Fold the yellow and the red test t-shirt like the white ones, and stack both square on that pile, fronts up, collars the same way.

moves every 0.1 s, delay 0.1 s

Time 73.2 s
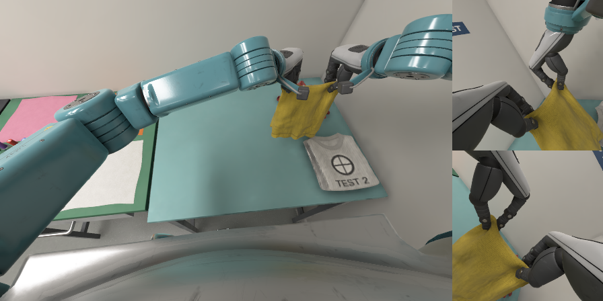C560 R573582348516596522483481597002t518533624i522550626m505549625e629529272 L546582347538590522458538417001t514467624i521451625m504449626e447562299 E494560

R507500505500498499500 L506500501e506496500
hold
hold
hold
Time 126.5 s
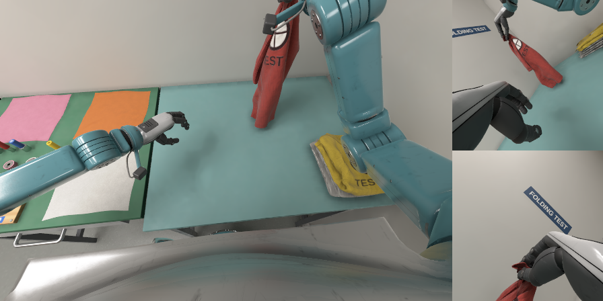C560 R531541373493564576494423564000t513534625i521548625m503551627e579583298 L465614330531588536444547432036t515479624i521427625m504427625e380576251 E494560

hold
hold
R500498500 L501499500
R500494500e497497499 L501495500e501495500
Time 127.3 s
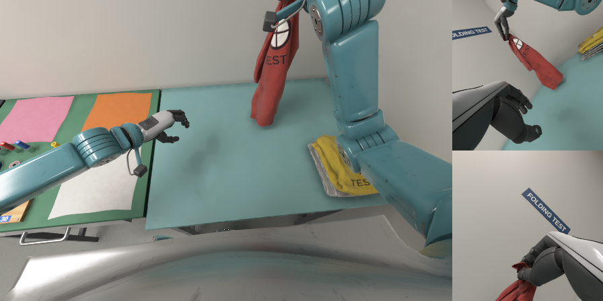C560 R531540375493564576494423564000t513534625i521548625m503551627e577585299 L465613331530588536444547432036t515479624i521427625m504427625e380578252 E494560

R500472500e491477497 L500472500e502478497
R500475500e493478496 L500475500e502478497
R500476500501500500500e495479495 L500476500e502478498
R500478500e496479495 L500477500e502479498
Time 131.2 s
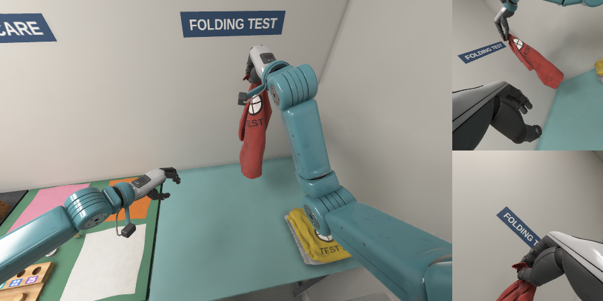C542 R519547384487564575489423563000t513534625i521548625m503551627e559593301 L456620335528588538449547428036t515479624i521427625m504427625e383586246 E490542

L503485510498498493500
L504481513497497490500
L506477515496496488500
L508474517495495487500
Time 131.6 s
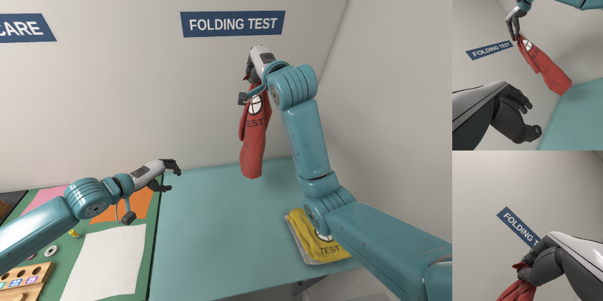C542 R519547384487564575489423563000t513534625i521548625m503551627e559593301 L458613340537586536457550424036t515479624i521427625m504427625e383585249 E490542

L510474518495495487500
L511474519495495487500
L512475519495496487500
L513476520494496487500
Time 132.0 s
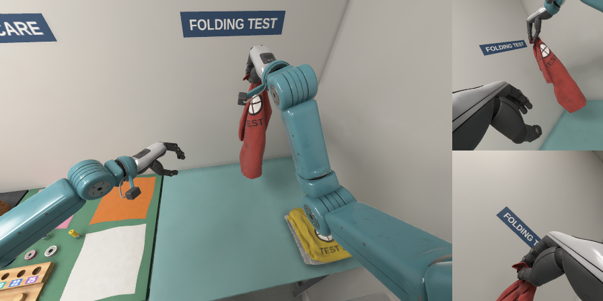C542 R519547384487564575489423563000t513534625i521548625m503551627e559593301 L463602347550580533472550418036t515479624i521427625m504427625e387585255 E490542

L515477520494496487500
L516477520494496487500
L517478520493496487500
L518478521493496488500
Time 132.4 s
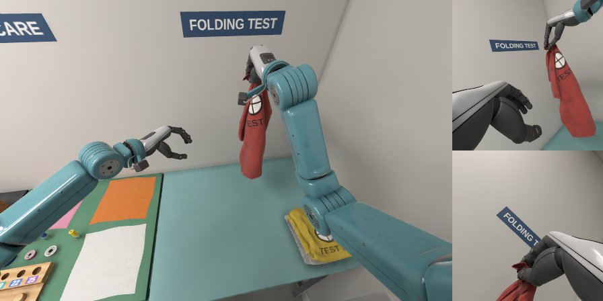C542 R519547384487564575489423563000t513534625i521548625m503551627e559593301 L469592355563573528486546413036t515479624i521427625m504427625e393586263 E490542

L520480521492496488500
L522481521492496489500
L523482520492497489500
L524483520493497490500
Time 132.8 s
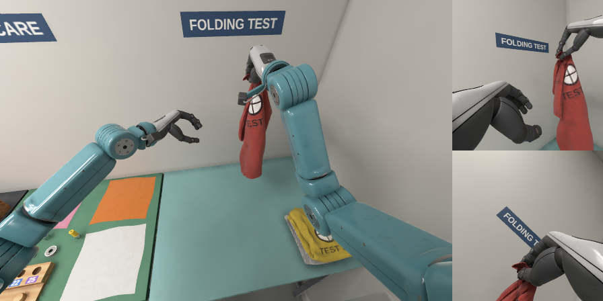C542 R519547384487564575489423564000t513534625i521548625m503551627e559593301 L479583364573564524498537407036t515479624i521427625m504427625e402586272 E490542

L525485519493497490500
L526486519492497491500
L527486519492498491500
L528488519492498492500
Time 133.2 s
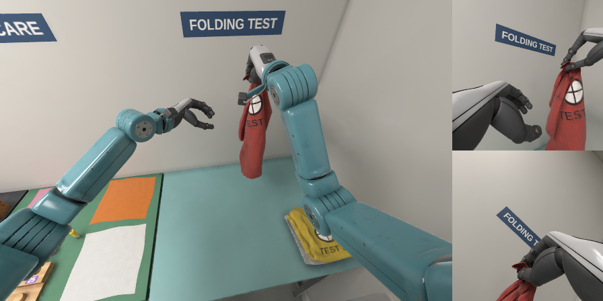C542 R519547384487564575489423563000t513534625i521548625m503551627e559593301 L489577372581556520505526404036t515479624i521427625m504427625e414584281 E490542

L526490517493498492500
L524491515494499493500
L519493512495499495500
L513495508496499497500
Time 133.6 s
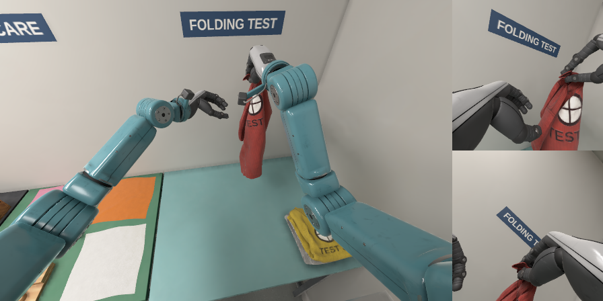C542 R519547384487564575489423563000t513534625i521548625m503551627e559593301 L500572379586549515509515402036t515479624i521427625m504427625e425579287 E490542

L507498504
hold
hold
hold
L501500502t500505500i500495500m500495500
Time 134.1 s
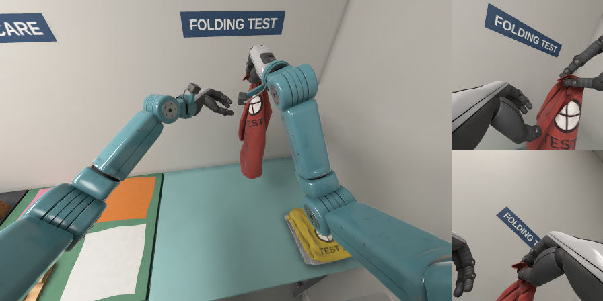C542 R519547384487564575489423563000t513534625i521548625m503551627e559593301 L503571380587547515510512401036t515479624i521427625m504427625e430577289 E490542

L504501503
L508501504500500499500
L510503505
L511503506t500501500
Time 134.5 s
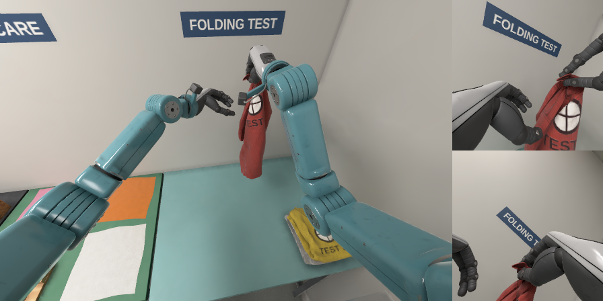C542 R519547384487564575489423563000t513534625i521548625m503551627e559593301 L505572381587547515510512401045t515483624i521423625m504423625e431577290 E490542

L513503506
L515503505
L516504503e508492504
L515505503e504490504
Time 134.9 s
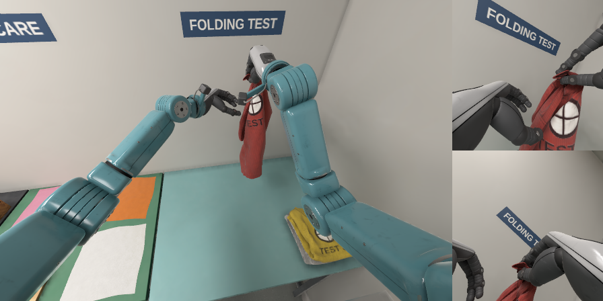C542 R519547384487564575489423563000t513534625i521548625m503551627e559593301 L510573384587547515510512401046t515484624i521423625m504422625e436575291 E490542

L513504503e504490504
L513504502e507492503
L512503502e507493503
L510503501e506495502
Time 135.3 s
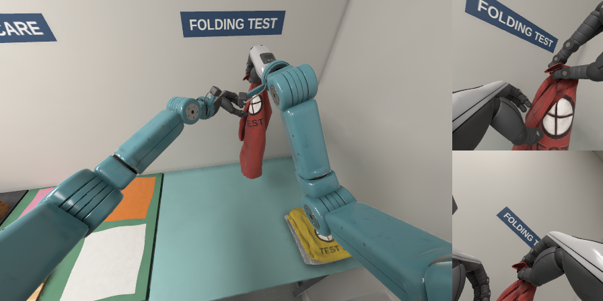C542 R519547384487564575489423563000t513534625i521548625m503551627e559593301 L516575385587547515510512401046t515484624i521423625m504422625e439571293 E490542

L507503501e504495502
hold
L501501500
L500500500
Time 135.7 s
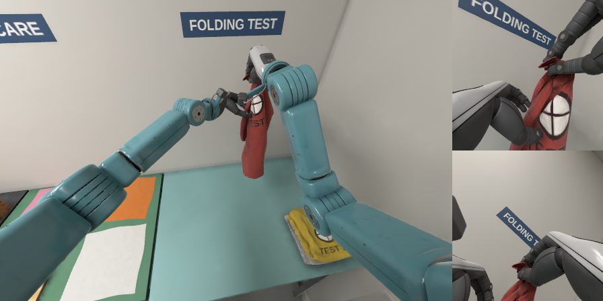C542 R519547384487564575489423563000t513534625i521548625m503551627e559593301 L519576385587547515510512401046t515484624i521423625m504422625e440569294 E490542

hold
hold
hold
hold
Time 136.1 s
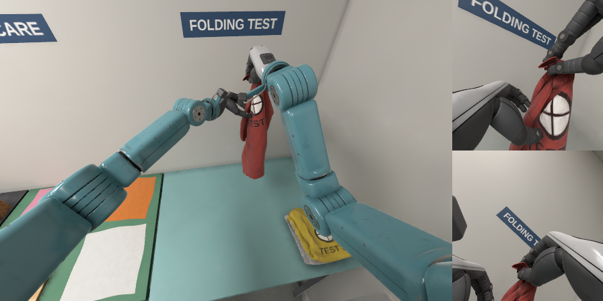C542 R519547384487564575489423563000t513534625i521548625m503551627e559593301 L519576385587547515510512401046t515484624i521423625m504422625e441569294 E490542

hold
hold
hold
hold
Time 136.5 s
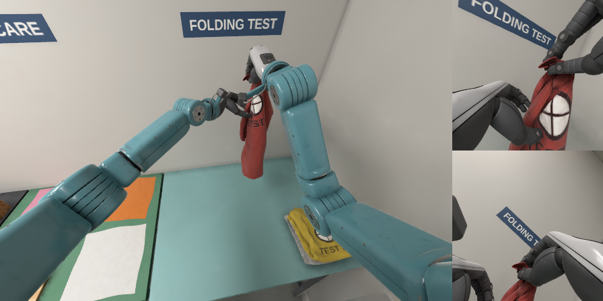C542 R519547384487564575489423563000t513534625i521548625m503551627e559593301 L519576385587547515510512401046t515484624i521423625m504422625e441569294 E490542

hold
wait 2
Lt500495500i500505500m500505500
hold
L500500501t500495500i500505500m500505500e498496502
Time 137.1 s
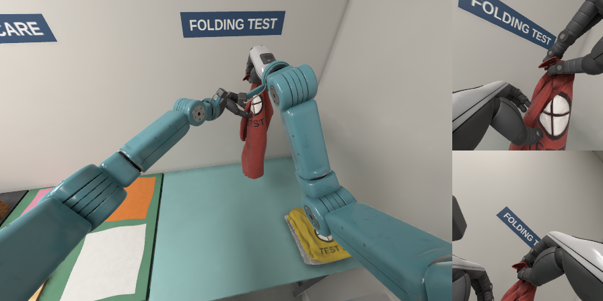C542 R519547384487564575489423563000t513534625i521548625m503551627e559593301 L519576385587547515510512401045t515483624i521423625m504423625e441569294 E490542

Lt500496500i500505500m500505500
Lt500496500i500505500m500505500
Li500505500m500505500
Lt500496500i500505500m500505500
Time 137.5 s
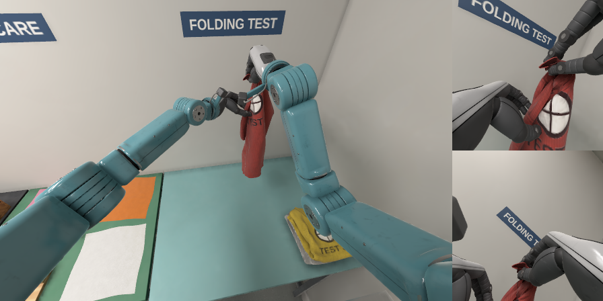C542 R519547384487564575489424564000t513534625i521548625m503551627e559593301 L519576385587547515510512401032t515477624i521430625m504430625e440568294 E490542

Lt500496500i500505500m500505500
Lt500496500i500505500m500505500
Lt500496500i500505500m500505500
Lt500496500i500505500m500505500
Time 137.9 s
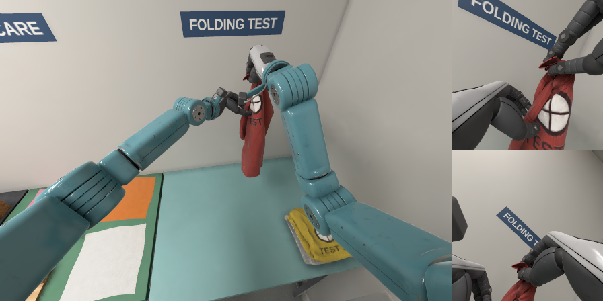C542 R519547384487564575489423563000t513534625i521548625m503551627e559593301 L519576385587547515510512401022t515473624i521436625m504436625e440568294 E490542

Lt500495500i500505500m500505500
Lt500495500i500505500m500506500
Lt500495500i500505500m500506500
Lt500495500i500505500m500506500
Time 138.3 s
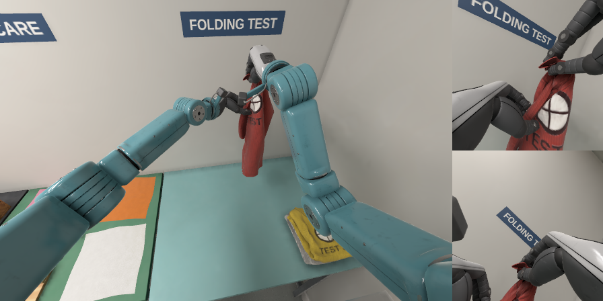C542 R519547384487564575489423563000t513534625i521548625m503551627e559593301 L519576385587547515510512401011t516468624i521442626m504443626e440568294 E490542

Lt500495500i500506500m500506500
Lt500495500i500506500m500506500
Lt499495500i500507499m500505500
Lt500494499
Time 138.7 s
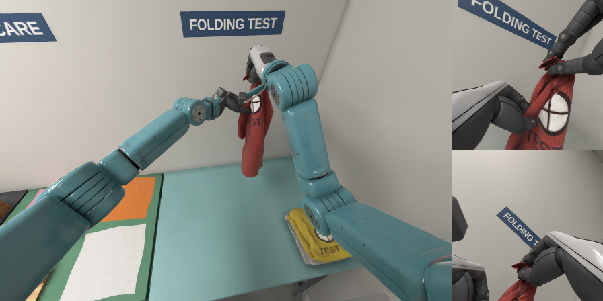C542 R519547384487564575489423563000t513534625i521548625m503551627e559593301 L519576385587547515510512401000t516464625i521448626m504450626e440568294 E490542

Lt500496499m500503499
Lt502481493i498513495m501508496
Lt504468485i497522489m502512492
Lt505459477i497529484m502515490
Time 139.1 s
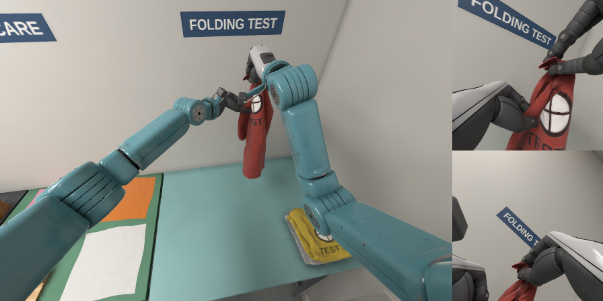C542 R519547384487564575489423563000t513534625i521548625m503551627e559593301 L519576385587547515510512401000t515463625i521449626m503452627e440568294 E490542

hold
Lm502512493
hold
Le498495502
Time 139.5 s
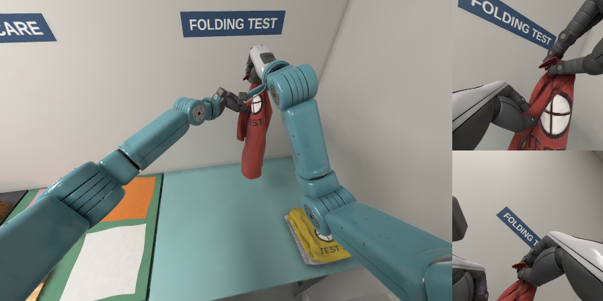C542 R519547384487564575489423563000t513534625i521548625m503551627e559593301 L519576385587547515510512401000t516462625i521449626m504454625e440568294 E490542

L501500501
Lm501512492
Le498495502
hold
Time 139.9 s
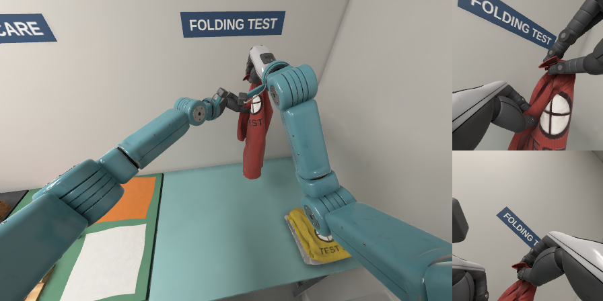C542 R519547384487564575489423563000t513534625i521548625m503551627e559593301 L519576386587547515510512401000t516462625i521449626m505454625e440567294 E490542

hold
L500500501e499495501
Le498493502
hold
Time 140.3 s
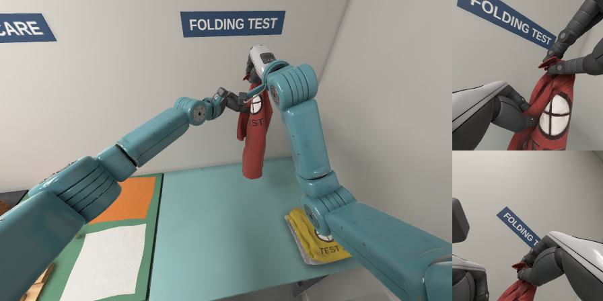C542 R519547384487564575489423563000t513534625i521548625m503551627e559593301 L519576386587547515510512401000t516462625i521449626m504455625e439565295 E490542

hold
hold
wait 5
R501501500499499499500 L497499499501500501500
R503502501498497499500e512496502 L493497498503499502500
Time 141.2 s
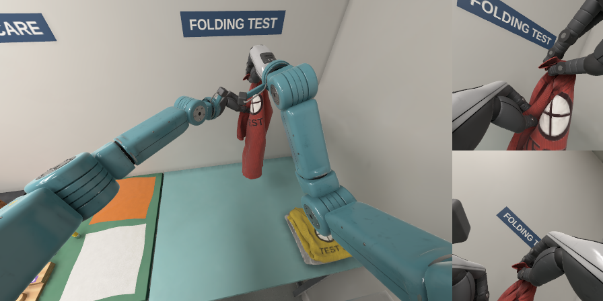C542 R519547384487564575489423563000t513534625i521548625m503551627e559593301 L519576386587547515510512401000t516462625i521449626m504455625e439563295 E490542

R504503501497496498500 L488495497506499504500
R505505501497495497500 L486492495507499505500
R504507501496494497500 L483491495508499506500
R504507502495493497500 L482489494509499507500
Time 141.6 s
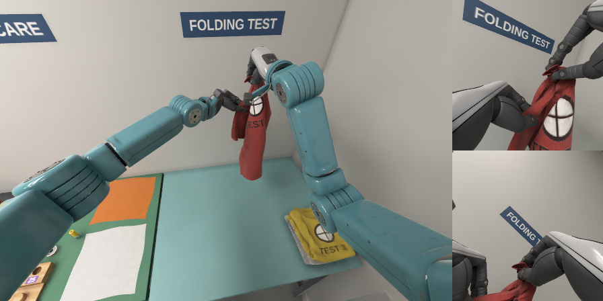C542 R520549384485567572484426566000t513534625i521548625m503551627e564591302 L515574385585550519511520403000t516462625i521449626m504455624e433564295 E490542

R503507502495493498500 L482489494509500507500
R503507501495494498500 L483488494509500507500
R501508500495494498500 L484487494509499508500
R500508500495494498500 L485486494509499508500
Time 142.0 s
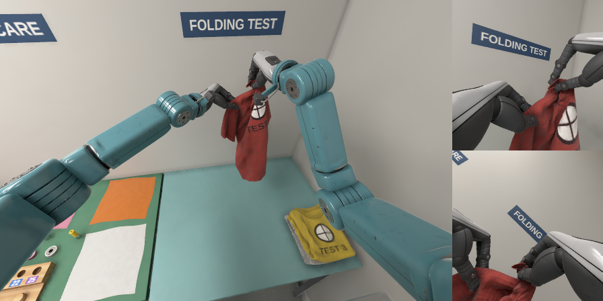C542 R522552384481573566475432569000t513534625i521548625m503550627e568590303 L507570383579555527509533406000t516462625i521449626m504455624e425565293 E490542

R498508499495494499500 L486486494508499508500
R497508499495494500500 L486486494508500508500
R495508498495495499500 L486485494508500508500e484491497
R494508498495495499500 L487485494508500508500e484490497
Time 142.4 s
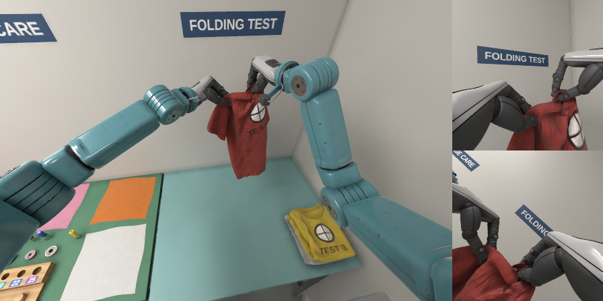C542 R521556384477578559468437571000t513534625i521548625m503550627e570589304 L501564381572560535506545411000t516462625i521449626m504456624e418564291 E490542

R492509497495495499500 L487484494508499509500
R492510497495495499500 L488484494508499509500
R491508497495496500500 L490484494508499508500
R491507497496496500500 L492486495506500507500t504460478
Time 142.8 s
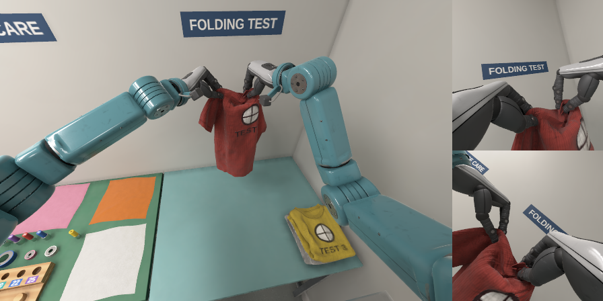C542 R518559382474582551462443572000t513534625i521548625m503550627e570588304 L495557378564564543500556417000t516462625i521449626m504456624e413560290 E490542

R493506497497497500500 L494488496505500506500
R495505498498498500500 L495491497503500504500
R497503499 L497496499502500502500t504459478
hold
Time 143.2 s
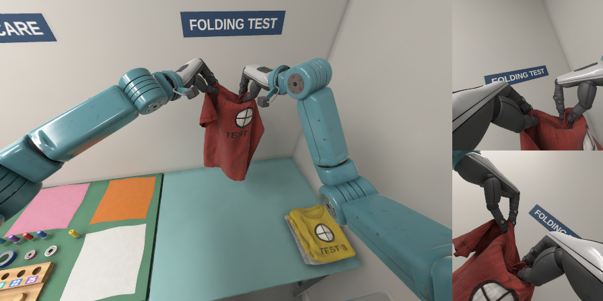C542 R515562381472584546459446573000t514534625i521548625m503550627e569588304 L492553377558566548496562421000t517462625i521449626m504456624e410558290 E490542

R500501500 L500499500500500500500
Lt504459477i496530483
hold
hold
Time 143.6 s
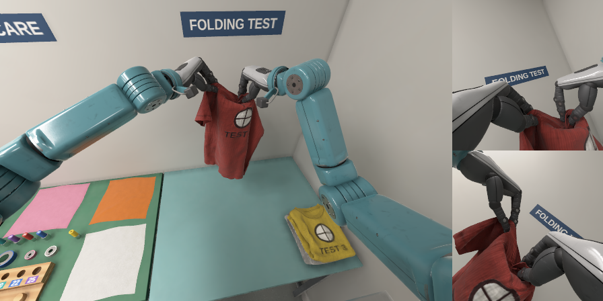C542 R514562381472584546459446573000t514534625i521548625m503550627e569588304 L492552377557566549495562422000t517462625i521449626m504456624e410557290 E490542

hold
hold
hold
hold
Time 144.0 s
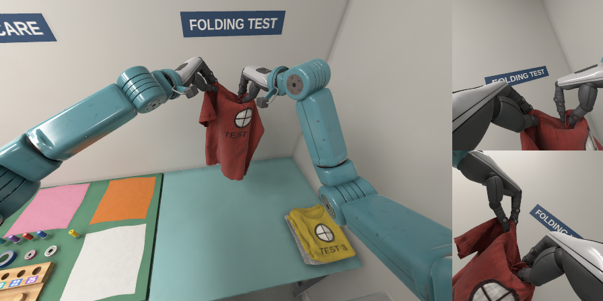C542 R514562381472584546459446573000t514534625i521548625m503550627e569588304 L492552377557566549495562422000t517462625i522449626m504457623e410557290 E490542

hold
hold
hold
hold
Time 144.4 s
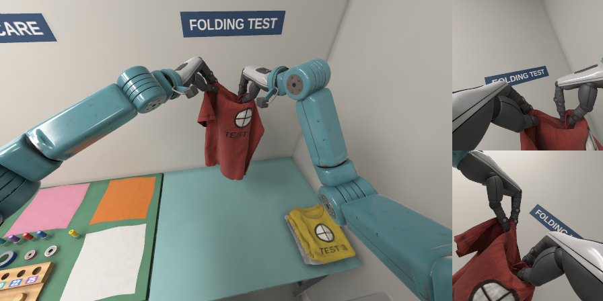C542 R514562381472584546459446573000t514534625i521548625m503550627e569588304 L492552377557566549495562422000t517462625i522449626m504457623e410557290 E490542

hold
hold
hold
hold
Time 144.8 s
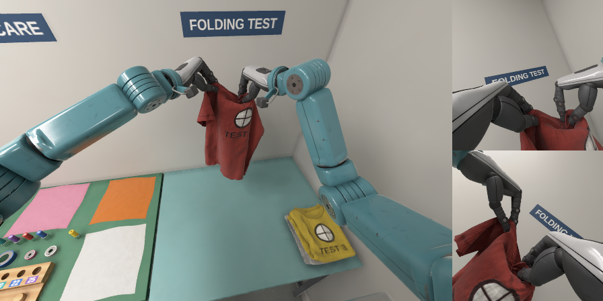C542 R514562381472584546459446573000t514534625i521548625m503550627e569588304 L492552377557566549495562422000t517462625i522449626m504457623e410557290 E490542

hold
hold
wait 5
Rt506538481i497479488m502487491
Rt503517493i499501499m501504497
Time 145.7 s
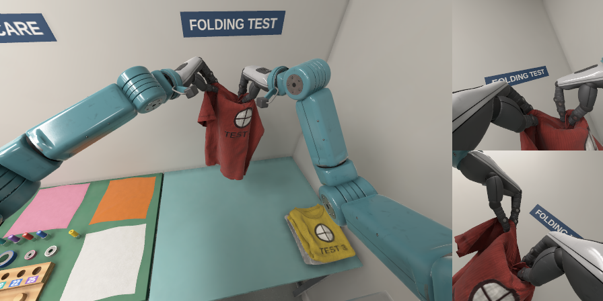C542 R514562381472584546459446573000t514534625i521548625m503550627e569588304 L492552377557566549495562422000t517462625i522449626m504457623e410557290 E490542

Rt502491499i500524502m501522499
Rt501479500i500529501m500526499
Rt501474501i500526499m501523499
Rt500484500m500512499
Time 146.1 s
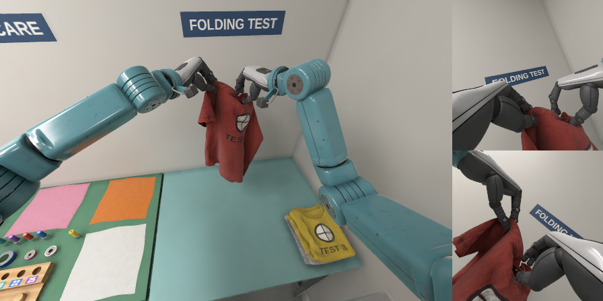C542 R514562381472584546459446573034t515523624i521572627m504572626e569588304 L492552377557566549495562422000t517462625i522449626m504457623e410557290 E490542

Rt500495500i500505499m500504500
hold
Ri500499500
Rt500501500
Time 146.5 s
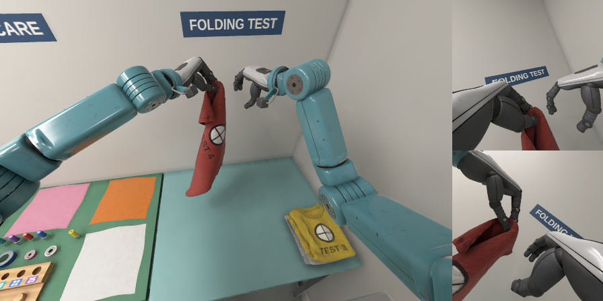C542 R514562381472584546459446573051t515514624i521580625m504580625e569588304 L492552377557566549495562422000t517462625i522449626m504457623e410557290 E490542

hold
hold
hold
hold
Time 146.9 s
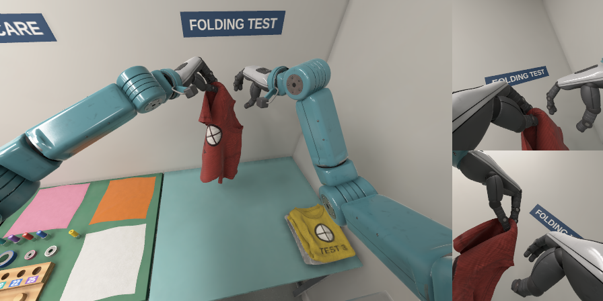C542 R514562381472584546459446573050t515514624i521579625m504580625e569588304 L492552377557566549495562422000t517462625i522449626m504457623e410557290 E490542

hold
hold
R502498500499501500500
R505495501498502500500
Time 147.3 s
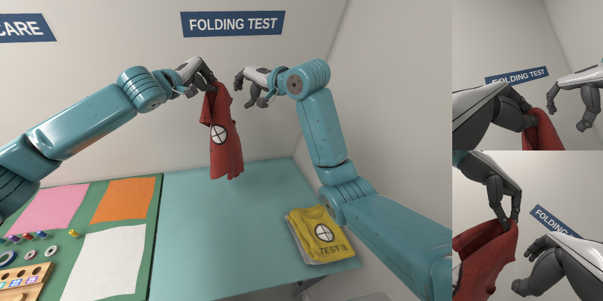C542 R514562381472584546459446574050t515514624i521579625m504580625e569588304 L492552377557566549495562422000t517462625i522449626m504457623e410557290 E490542

R511493502497504499500
R516491502496505499500
R521493503496506500500
R525497504498506501500
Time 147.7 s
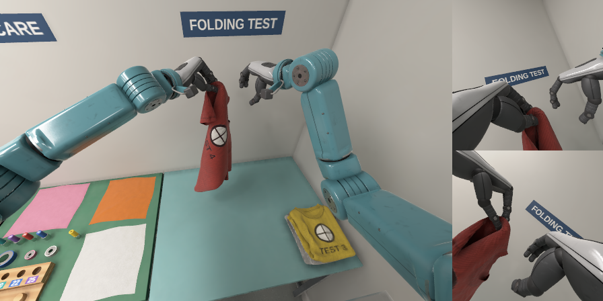C542 R519559382475587543463450578050t515514624i521579625m504580625e570585306 L492552377557566549495562422000t517462625i522449626m504457623e410557290 E490542

R528503504500505501500
R528507504500504501500
R527510504500504502500
R525514504501503503500
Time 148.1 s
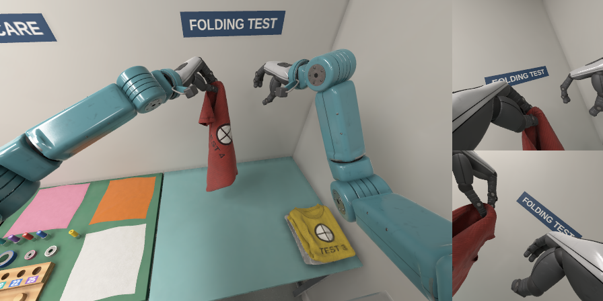C542 R531561383477587544469450581050t515514624i521579625m504580625e575586305 L492552377557566549495562422000t517462625i522449626m504457623e410557290 E490542

R521519503502502503500
R515523501502502502500
R509527498503501501500
R505529497504500500500
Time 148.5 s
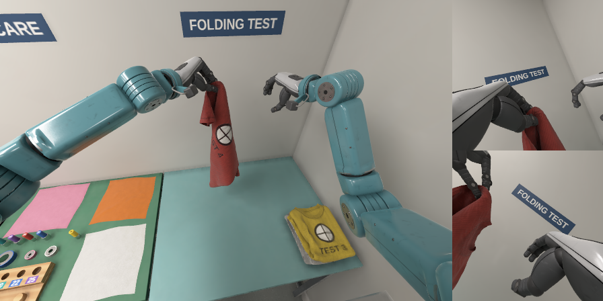C542 R538569384475584547474447581050t515514624i521579625m504580625e580592299 L492552377557566549495562422000t517462625i522449626m504457623e409557290 E490542

R504528496504500500500
R503526496503501501500
R502521497503500501500
R500516497502500500500
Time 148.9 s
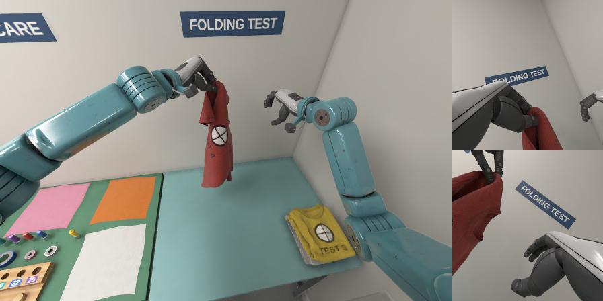C542 R540580383474582552475443578050t515514624i521579625m504580625e582600290 L492552377557566549495562422000t517462625i522449626m504457623e410557290 E490542

R500510498
R500505499501500500500
hold
R500500500
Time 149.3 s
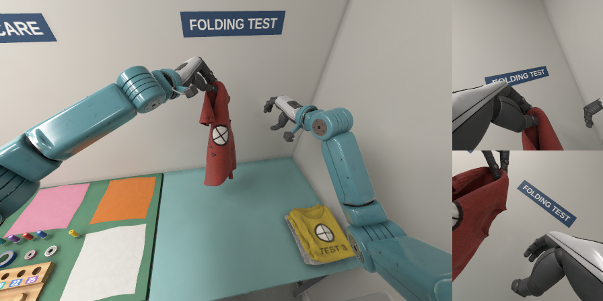C542 R540584382474581553474441577050t515514624i521579625m504580625e582603286 L492552377557566549495562422000t517462625i522449626m504457623e410557290 E490542

hold
hold
hold
hold
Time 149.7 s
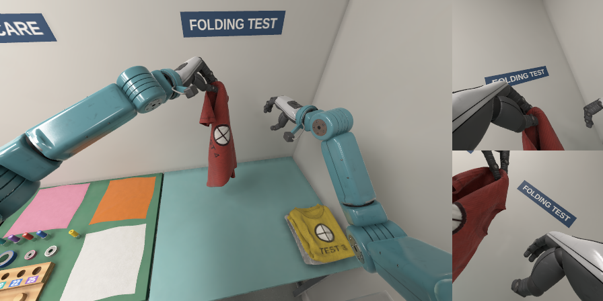C542 R540583382474581553474441577050t515514624i521579625m504580625e582603286 L492552377557566549495562422000t517462625i522449626m504457623e410557290 E490542

hold
hold
hold
hold
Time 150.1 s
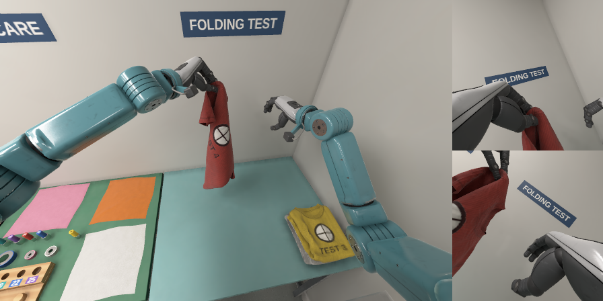C542 R540583382474581553474441577050t515514624i521579625m504580625e582603286 L492552377557566549495562422000t517462625i522449626m504457623e410557290 E490542

hold
hold
hold
hold
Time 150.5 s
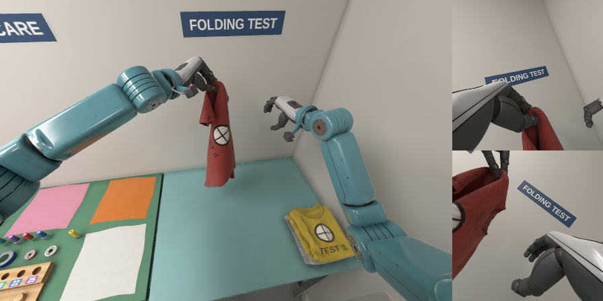C542 R540583382474581553474441577050t515514624i521579625m504580625e582603286 L492552377557566549495562422000t517462625i522449626m504457623e410557290 E490542

hold
hold
hold
hold
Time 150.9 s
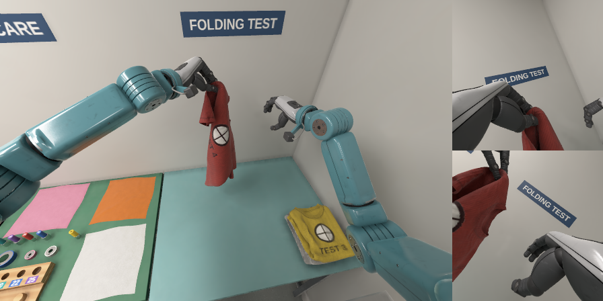C542 R540583382474581553474441577050t515514624i521579625m504580625e582603286 L492552377557566549495562422000t517462625i522449626m504457623e410557290 E490542

hold
hold
hold
hold
